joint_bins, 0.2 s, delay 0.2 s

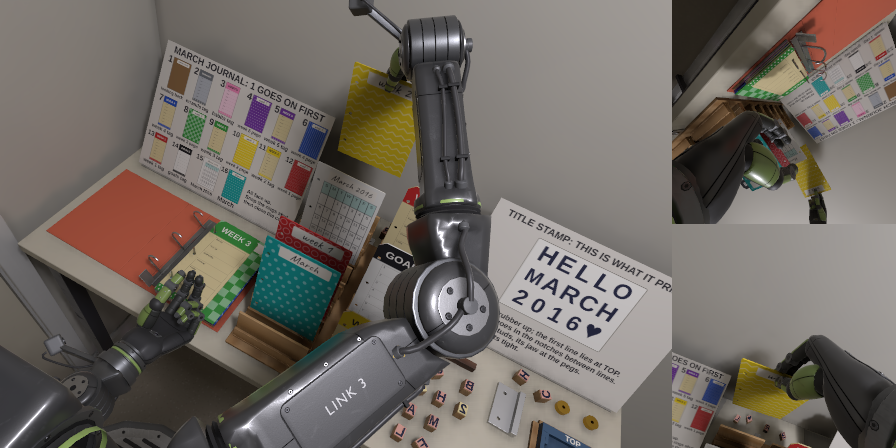R joints 99 30 -71 63 68 -64 40, 705 -178 429, 25 25 -93, 97 -6 25, 0, tips 14 42 124, 24 52 126, 5 53 125, -9 40 58, -21 40 53. L joints -13 6 -60 113 94 53 78, 353 -18 157, 83 -5 56, -55 11 83, 31, tips 15 -24 124, 24 -70 125, 7 -70 125, -10 -40 66, -21 -39 59. Torso joints 460. Base. Camera 62 -296 824, 62 13 -77, 42 -89 19

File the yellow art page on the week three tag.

135 128 132 143 134 106 142 0 128 128 128 128 128 128 128 128 128 128 128 128 128 129 127 138 129 125 116 103 134 138 85 128 128 128 128 128 128 128 128 128 128 128 128 128 128 128 128 128 128 128
